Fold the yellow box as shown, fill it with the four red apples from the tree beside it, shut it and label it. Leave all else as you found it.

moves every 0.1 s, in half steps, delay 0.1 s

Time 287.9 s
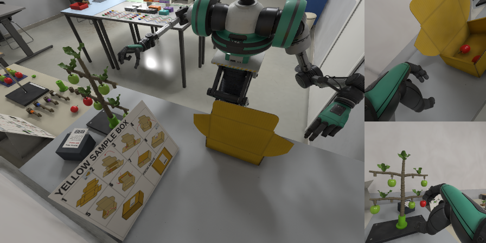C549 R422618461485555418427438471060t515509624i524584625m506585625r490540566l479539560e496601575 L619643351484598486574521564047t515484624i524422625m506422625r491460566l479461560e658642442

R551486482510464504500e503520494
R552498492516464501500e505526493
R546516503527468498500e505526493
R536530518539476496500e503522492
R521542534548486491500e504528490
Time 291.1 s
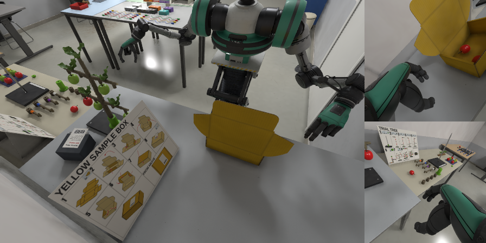C549 R407634496492594466400492502062t515508624i524585625m507585625r490540566l479539560e497630558 L619643351484598486574521564047t515484624i524422625m506422625r491460566l479461560e658642442

R457506437465500519500
R457508437465500519500
R457508437465500519500
R457508437465500519500
R457506437465498519500
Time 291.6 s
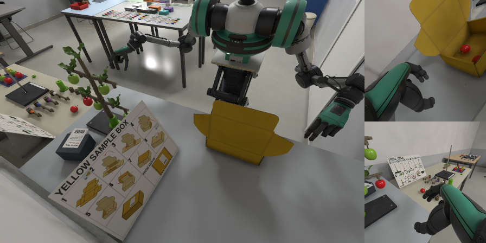C549 R394634477477573436403476507062t515508624i524585625m507585625r490540566l479539560e496640545 L619643351484598486574521564047t515484624i524422625m506422625r491460566l479461560e658642442

R458508435465498519500
R462512431465500519500
R467516426465500517500
R470520422465500517500
R472522421465500519500
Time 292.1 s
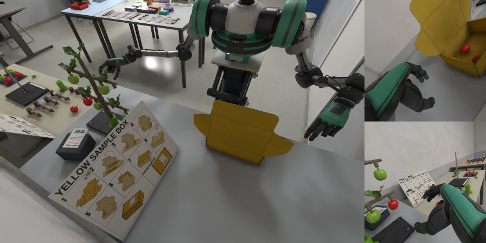C549 R384636460469548418408465515062t515508624i524585625m507585625r490540566l479539560e494645534 L619643351484598486574521564047t515484624i524422625m506422625r491460566l479461560e658642442

R472520421465500519500
R472520421467500517500
R467522416480500511500
R467520414
R479510442498502502500
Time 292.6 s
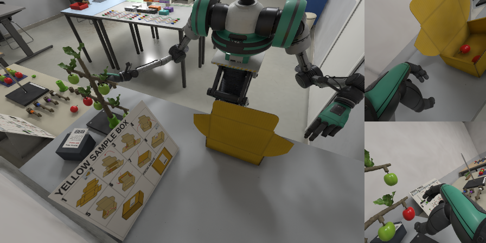C549 R374640435464518408413457525062t515508624i524585625m507585625r490540566l479539560e479641520 L619643351484598486574521564047t515484624i524422625m506422625r491460566l479461560e658642442

hold
hold
R500500502
hold
hold
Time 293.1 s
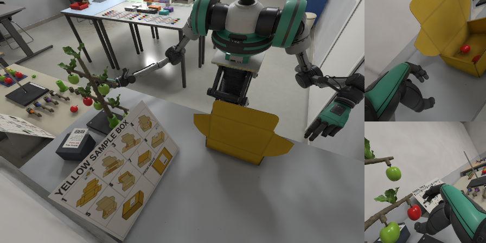C549 R372641431463517409414457526062t515508624i524585625m507585625r490540566l479539560e478641517 L619643351484598486574521564047t515484624i524422625m506422625r491460566l479461560e658642442

hold
hold
hold
hold
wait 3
R497500483
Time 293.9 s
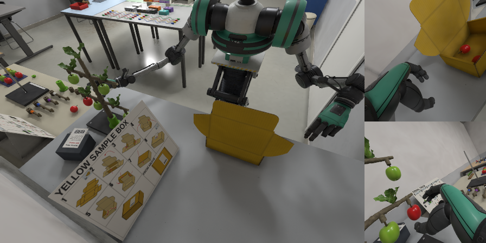C549 R372641430463517409414457526062t515508624i524585625m507585625r490540566l479539560e478641517 L619643351484598486574521564047t515484624i524422625m506422625r491460566l479461560e658642442

R491500468
R486502461
R485506465
R487506466
R489504470
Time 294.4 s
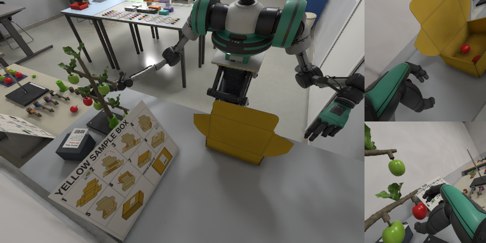C549 R369643422463517409414457526062t515508624i524585625m507585625r490540566l479539560e474638511 L619643351484598486574521564047t515484624i524422625m506422625r491460566l479461560e658642442

R493502481
hold
hold
hold
hold
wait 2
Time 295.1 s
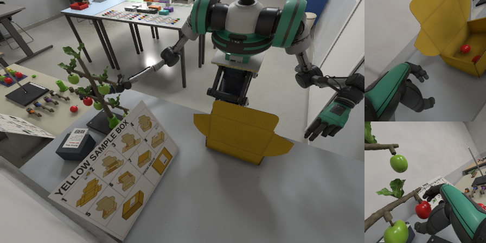C549 R368643419463517409414457527062t515508624i524585625m507585625r490540566l479539560e472637506 L619643351484598486574521564047t515484624i524422625m506422625r491460566l479461560e658642442

R500500500
hold
R500500500
hold
Rt500503500i500497500m500497500
Rt500505500i500495500m500495500
Rt500505500i500495500
Rt500505500i500495500m500495500
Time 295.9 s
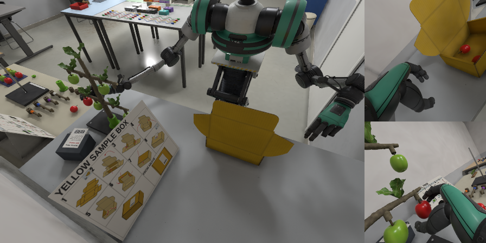C549 R368643419463517409414457527056t515511624i524582625m507582625r490540566l479539560e472637506 L619643351484598486574521564047t515484624i524422625m506422625r491460566l479461560e658642442

Rt500504500i500495500m500495500
Rt500504500i500495500m500495500
Rt500504500i500495500m500495500
Rt500504500i500499500m500495500
Rt500504500i500501500m500498500
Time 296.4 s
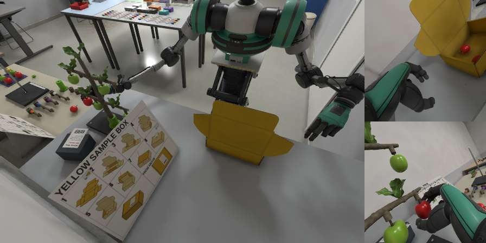C549 R368643419463517409414457527043t515517624i524576626m507575625r490540566l479539560e472637506 L619643351484598486574521564047t515484624i524422625m506422625r491460566l479461560e658642442

Rt500504500i500501500m500501500
Rt500504500
Rt500504500
Rt500501500
Rt501515497i499491499m499491498r500500499l500500499
Rt503531490i498483497m499483495r500500497l501500497
Rt504542482i498476494m499477492
Rr500500497
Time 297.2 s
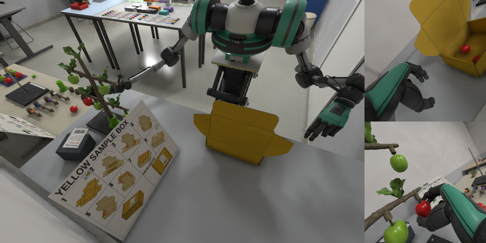C549 R368643419463517409414457527037t516523624i524576626m506574625r490540565l479539559e472637506 L619643351484598486574521564047t515484624i524422625m506422625r491460566l479461560e658642442

Rt504542481i497476493m499477491r500500497l501500497
hold
Rr500500497
R500500500r500500497l500500498
R500502500
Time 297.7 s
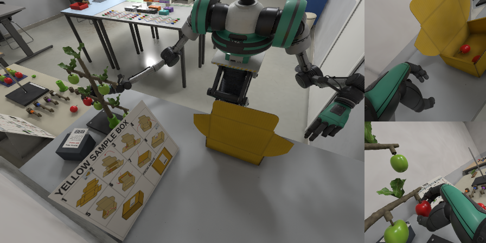C549 R368643419463517409414457526035t515524624i523575625m505574625r490540561l479539555e472637506 L619643351484598486574521564047t515484624i524422625m506422625r491460566l479461560e658642442

R500510500
R500520500r500501498l500501498
R500526500
R500520500500498500500
R500512502r499501499l500501499
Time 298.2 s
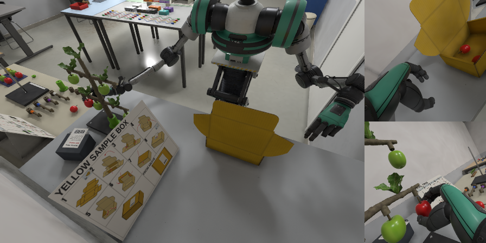C549 R368647419463517409414457526035t515525624i523575625m505574625r490540557l479540552e471636506 L619643351484598486574521564047t515484624i524422625m506422625r491460566l479461560e658642442

R500502502500500500500
hold
Rr500502499l500501500
hold
R503498507
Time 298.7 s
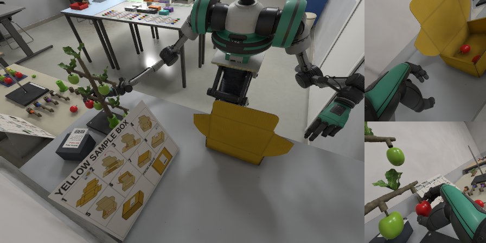C549 R368648419464517408414457526035t515525624i523575625m505574625r490542556l478542551e471635506 L619643351484598486574521564047t515484624i524422625m506422625r491460566l479461560e658642442

R515494543
R532490578
R552486583
R567484565
R586486532506494503500t503541481
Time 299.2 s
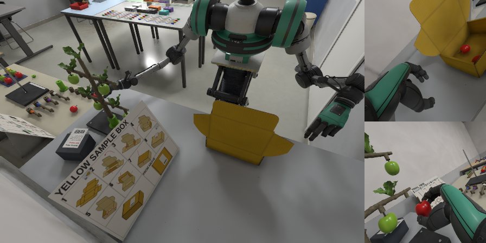C549 R376646433464518409413457526035t515525624i523575625m505574625r490543556l478542551e479641519 L619643352484598486574521564047t515484624i524422625m506422625r491460566l479461560e658642442

R599486500514490504500
R606488482519486507500
R607488477521484509500
R606488472521482509500
R606490468523482508500
